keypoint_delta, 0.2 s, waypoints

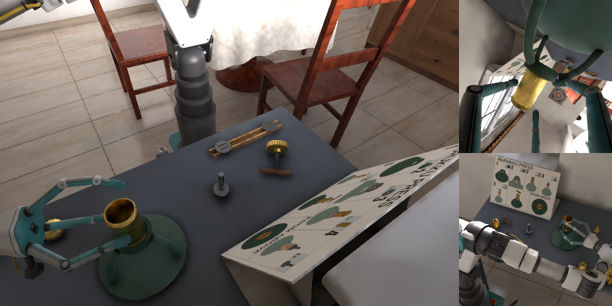R -177 414 231, 98 0 22, -22 -1 98, 85, tips 0 -50 200, 41 25 199, -42 25 200. Camera 560, 1 74 67, 100 -2 0

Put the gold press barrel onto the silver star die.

R502477498499536496496537505t500501500i502500499m500500500
